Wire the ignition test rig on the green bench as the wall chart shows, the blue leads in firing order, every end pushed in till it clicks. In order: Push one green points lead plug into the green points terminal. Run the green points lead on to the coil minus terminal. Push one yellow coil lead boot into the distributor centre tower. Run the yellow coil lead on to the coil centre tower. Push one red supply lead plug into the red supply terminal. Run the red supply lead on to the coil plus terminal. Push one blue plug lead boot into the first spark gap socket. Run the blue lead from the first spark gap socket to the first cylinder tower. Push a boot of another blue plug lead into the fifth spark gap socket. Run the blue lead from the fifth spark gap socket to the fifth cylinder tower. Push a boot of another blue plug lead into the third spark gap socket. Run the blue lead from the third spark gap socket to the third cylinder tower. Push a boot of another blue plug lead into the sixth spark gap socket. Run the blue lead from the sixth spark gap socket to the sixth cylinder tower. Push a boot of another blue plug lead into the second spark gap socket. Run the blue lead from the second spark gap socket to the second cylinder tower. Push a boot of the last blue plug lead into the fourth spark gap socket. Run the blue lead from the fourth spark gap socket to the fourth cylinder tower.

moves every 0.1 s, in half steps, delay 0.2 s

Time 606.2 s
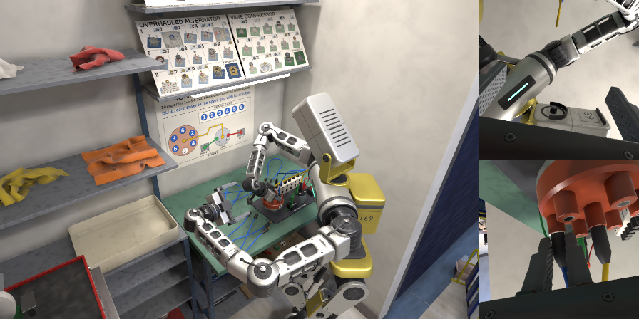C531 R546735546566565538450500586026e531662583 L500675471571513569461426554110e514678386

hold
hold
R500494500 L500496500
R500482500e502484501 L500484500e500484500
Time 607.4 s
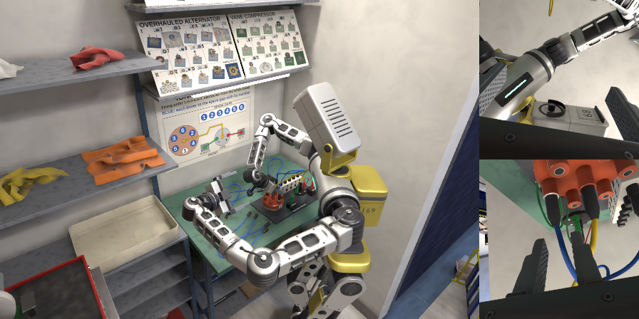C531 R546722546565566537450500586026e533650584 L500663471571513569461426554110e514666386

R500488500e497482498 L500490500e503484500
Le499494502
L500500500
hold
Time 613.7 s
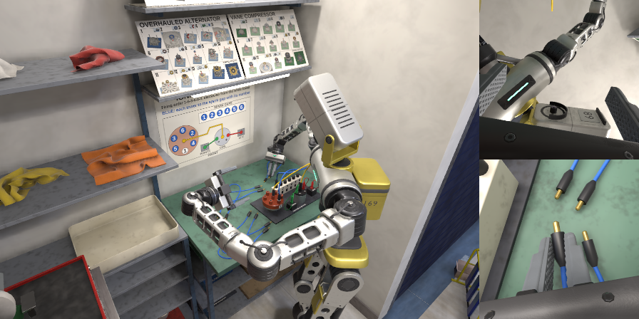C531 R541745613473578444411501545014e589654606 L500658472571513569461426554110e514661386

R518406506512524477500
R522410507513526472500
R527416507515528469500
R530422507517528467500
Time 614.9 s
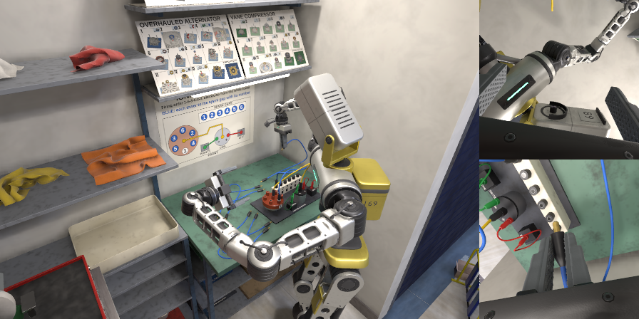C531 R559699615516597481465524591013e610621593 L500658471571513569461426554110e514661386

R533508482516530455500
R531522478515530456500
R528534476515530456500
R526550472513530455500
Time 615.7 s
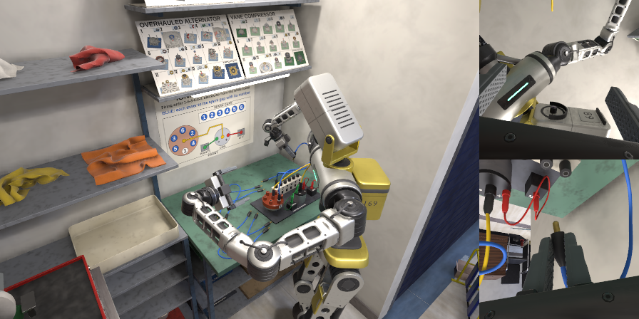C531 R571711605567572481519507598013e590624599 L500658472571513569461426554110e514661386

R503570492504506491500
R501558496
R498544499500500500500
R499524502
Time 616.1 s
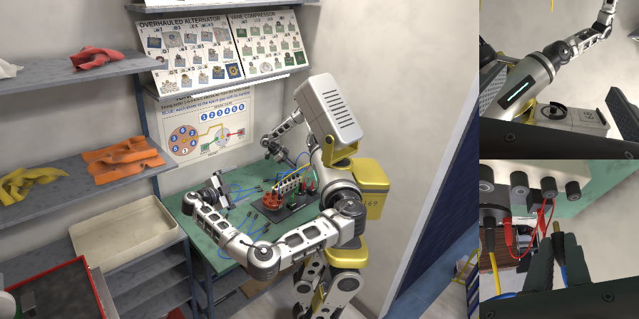C531 R573725602573565478528501596013e585641605 L500658472571513569461426554110e514661386

R500508500
hold
hold
hold
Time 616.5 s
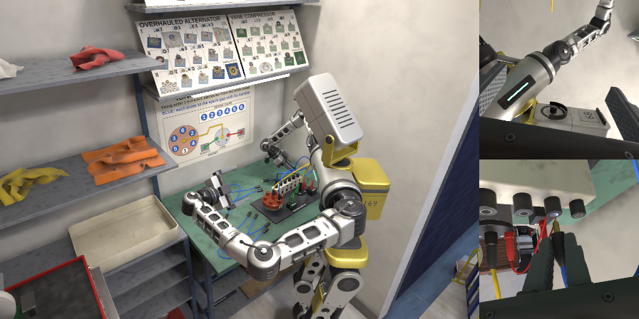C531 R573732602573565478528501596013e584646605 L500658472571513569461426554110e514661386

R499502502
R499504502
R500508500
R500512500
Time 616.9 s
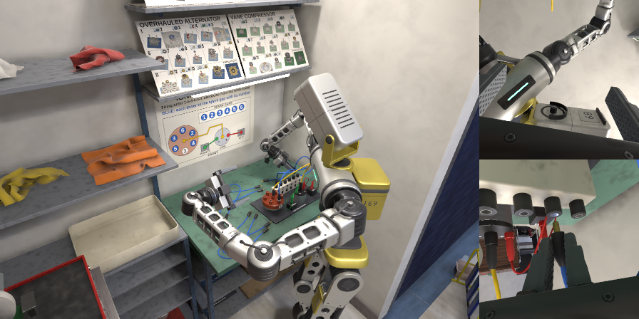C531 R573732602573565478528501596013e584646605 L500658471571513569461426554110e514661386

R500512500
R500512500
R500512500
R500514500
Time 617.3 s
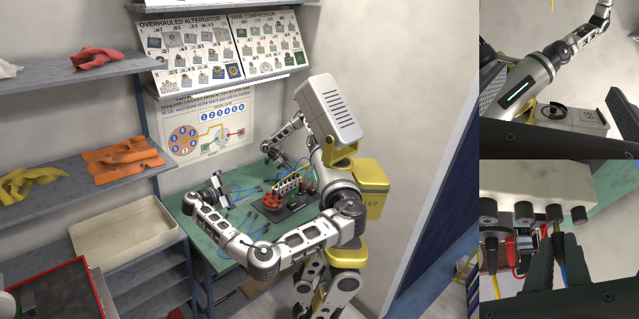C531 R573734602573565478528501596013e584648606 L500658472571513569461426554110e514661386

R500518500500500503500
R500516500
R501516498
R501520498500500503500
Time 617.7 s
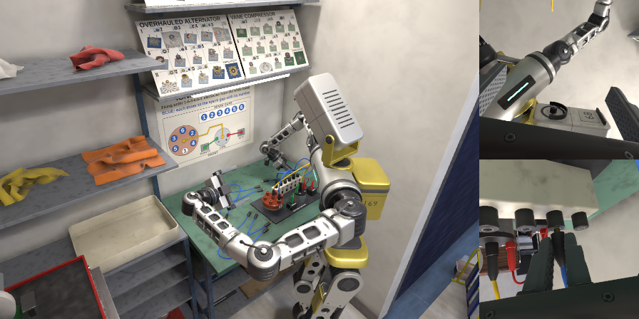C531 R573736602573565478528501596014e584650606 L500658471571513569461426554110e514661386

R503522500501500506500
R503518500
hold
hold
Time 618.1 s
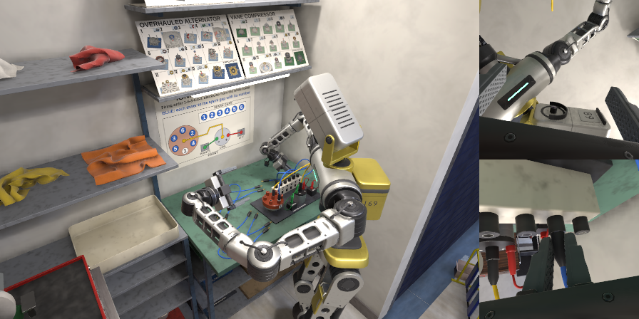C531 R573737602573565479528500596014e584651606 L500658471571513569461426554110e514661386

hold
R501508498
R501504498500500503513
R501502498
hold
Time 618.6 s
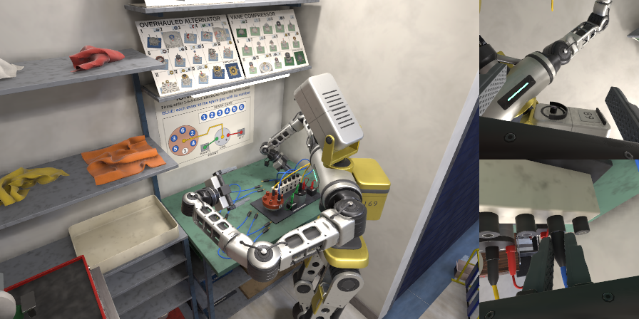C531 R573737602573565479528500596014e584651606 L500658471571513569461426554110e514661386

hold
hold
hold
R486482505
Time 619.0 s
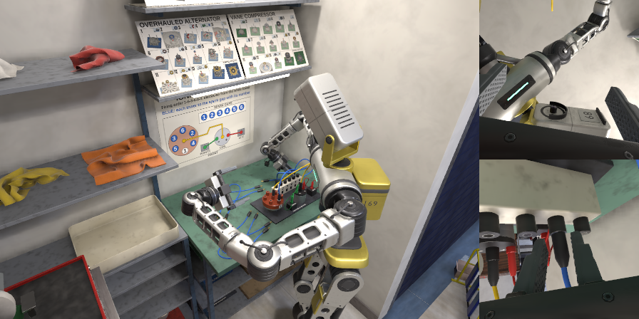C531 R573737602572566479528500596027e584651606 L500658471571513569461426554110e514661386

R470464510
R459452512
R455450514499500502505
R449460525497496510500
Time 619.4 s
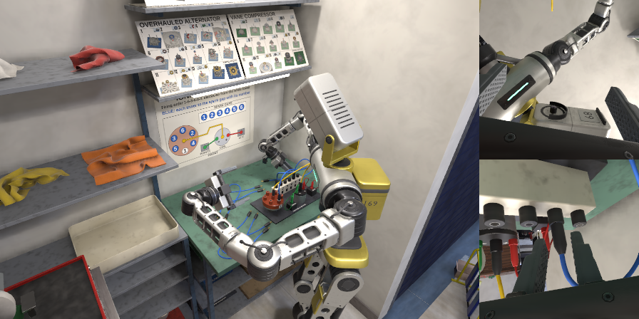C531 R569732604572566479528500596027e584650606 L500658471571513569461426554110e514661386

R447474535497490520500
R443492547496484532500
R438506556493482542500
R442516559492480548500
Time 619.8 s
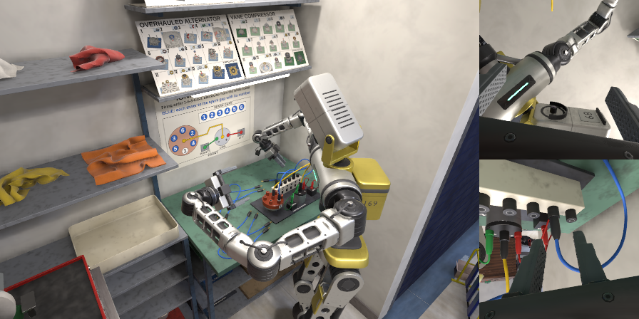C531 R558725610565573481523505597032e584650606 L500658472571513569461426554110e514661386

R448518556493478550500
R455520551495478551500
R460520547494480552500
R467520541493482550500
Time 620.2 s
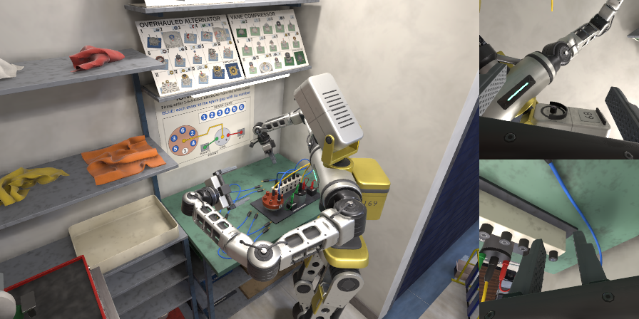C531 R546728622539591485504515599032e584648606 L500658472571513569461426554110e514661386

R474518535493482550500
R483518527494482548500
R487516520496482549500
R494516511496484546500
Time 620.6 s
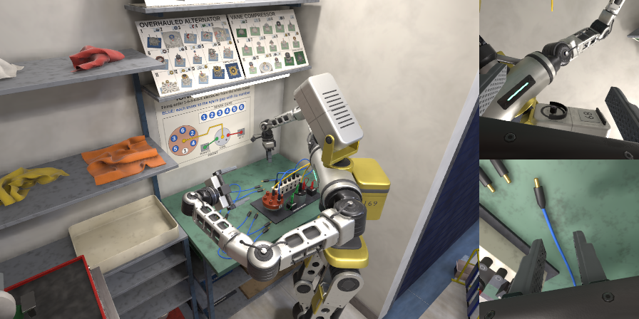C531 R539732630505598483484518597032e587642605 L500658472571513569461426554110e514661386

R504514505496486542500
R510512497497486540500
R514512491496486539500
R519512484494488538500
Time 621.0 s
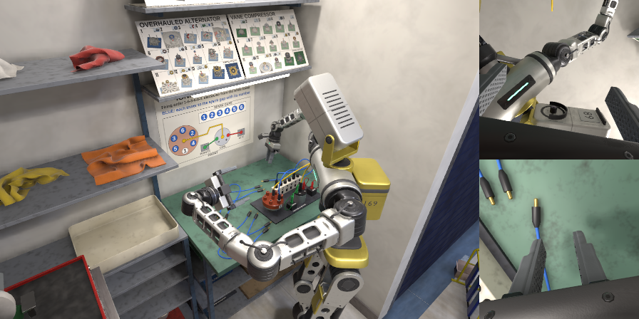C531 R539735632476595479468513594032e591639604 L500658471571513569461426554110e514661386

R524512478495488536500
R526510472496490532500
R525512469498492526500
R517516470497494520500
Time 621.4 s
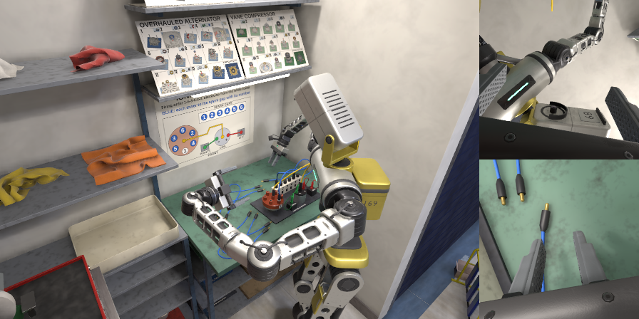C531 R543738629453584473457505590032e598640603 L500658472571513569461426554110e514661386

R508518476499496514500
R502512487500498507500
R502504494
hold
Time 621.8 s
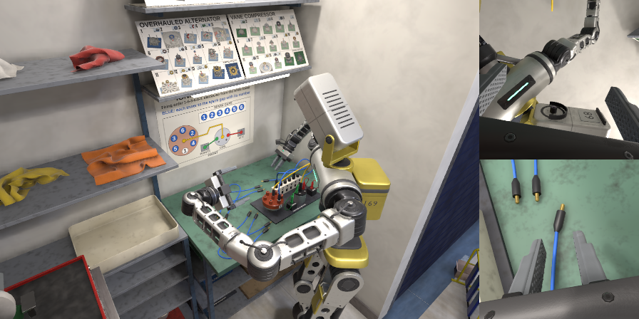C531 R546741623443576471454500589032e603642603 L500658472571513569461426554110e514661386

hold
R483520490501502498500
R467540478501506496500
R460548470501508496500
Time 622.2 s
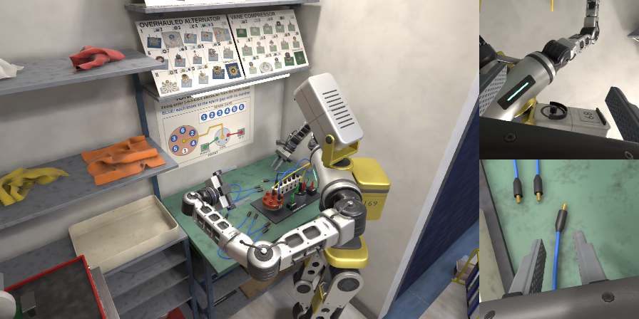C531 R546741623443576471454499589032e603642603 L500658471571513569461426554110e514661386

R463546475502508497500
R467542483
R473540493
R478534499501500498500
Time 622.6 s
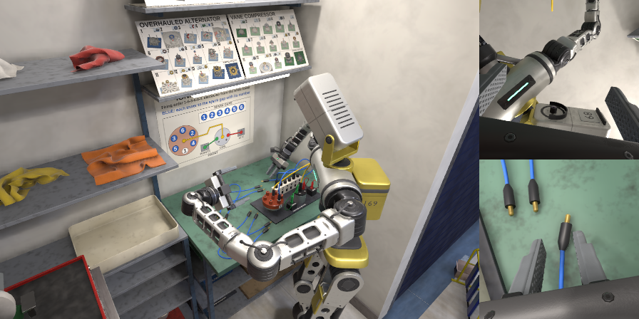C531 R538751617443578474458500591032e598647604 L500658471571513569461426554110e514661386

R486524499
R491514498
R496508499
hold
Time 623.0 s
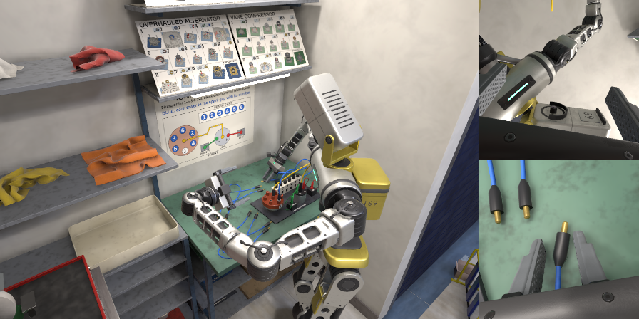C531 R534758617444579474458500591032e592652605 L500658472571513569461426554110e514661386

R500502500
hold
hold
R500500500500500500468
hold
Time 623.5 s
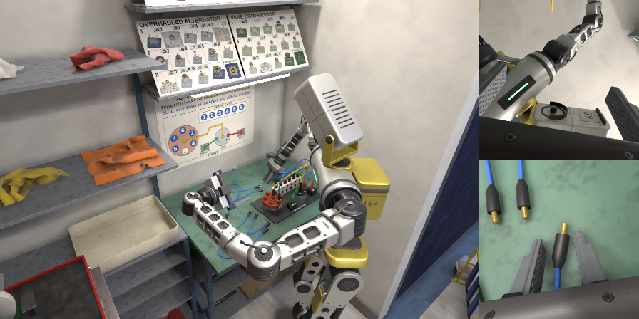C531 R533759617444579475459500591032e591653605 L500658471571513569461426554110e514661386

hold
hold
hold
hold
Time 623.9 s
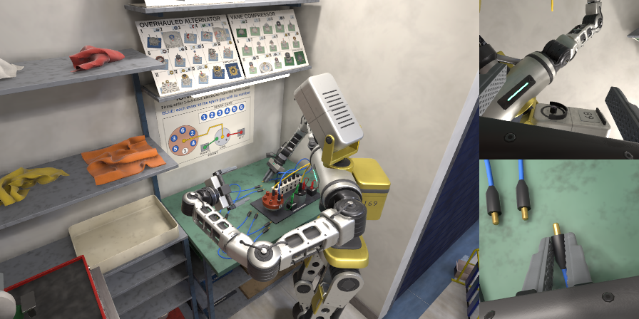C531 R533758617444579475459500591014e591653605 L500658471571513569461426554110e514661386

hold
hold
hold
R497482498
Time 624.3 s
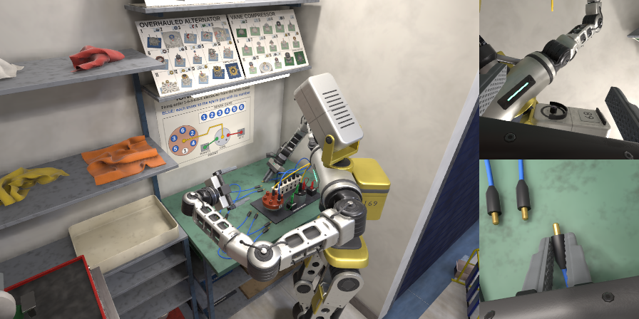C531 R533758617444579475459500591014e591653605 L500658471571513569461426554110e514661386

R492462497
R490444497498500499500
R486432492493500500500
R475416487486498499500
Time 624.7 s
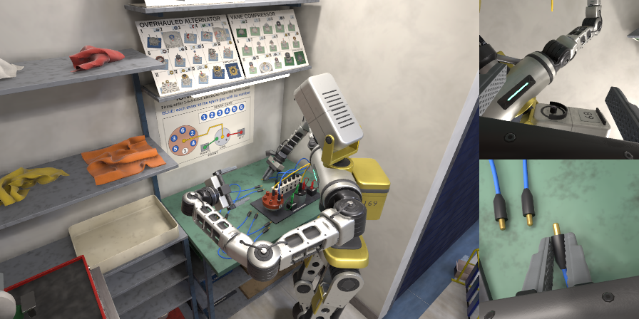C531 R532753616444579475459500591014e594651605 L500658472571513569461426554110e514661386

R467404481477496498500
R461396476468496496500
R459392472461496496500
R458390466459494495500
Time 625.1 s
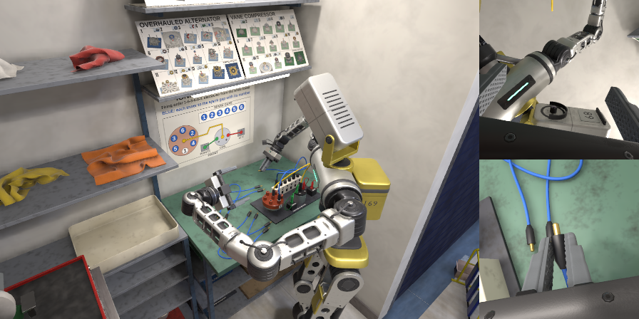C531 R528737613445576466457509590014e598643604 L500658472571513569461426554110e514661386

R457390461460492493500e497504500
R459392455460492493500
R461394449462492491500
R464398441464488488500
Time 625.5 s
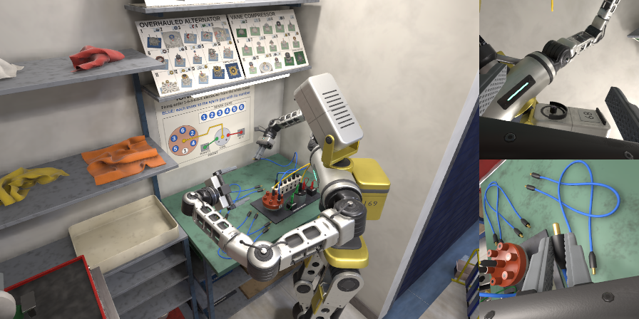C531 R519714606450566444455536582014e598640603 L500658472571513569461426554110e514661386

R467404431468486486500
R472416420476484482500
R481432409488480479500
R492460400504474478500
